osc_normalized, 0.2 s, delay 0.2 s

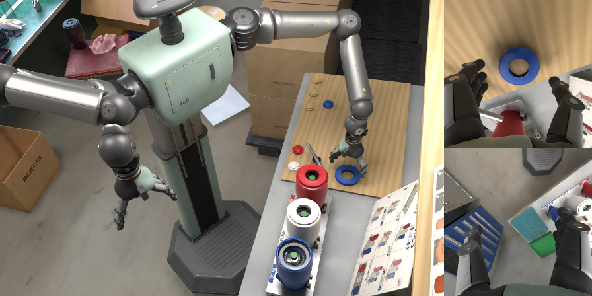R 383 -349 1368, -1 0 -100, 0 100 0, 126, tips 0 -75 145, 23 74 147, 0 74 147, -23 74 147. L 414 429 864, -1 0 -100, 100 8 -1, 112, tips 0 66 145, 23 -64 147, 0 -63 147, -23 -63 147. Base. Camera 1053 -482 2300, -56 32 -76, 62 78 -12

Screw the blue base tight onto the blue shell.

[0.000, 0.000, 0.000, 0.000, 0.000, 0.000, -1.00, 0.000, 0.000, 0.000, 0.000, 0.000, 0.000, 0.000, 0.000, 0.000, 0.000, 0.000, 0.000, 0.000, 0.000, 0.000, 0.000, 0.000, 0.000, -0.78, 0.000, 0.000, 0.000, 0.000, 0.000, 0.000, 0.000, 0.000, 0.000, 0.000, 0.000, 0.000, 0.000, 0.000, 0.000]
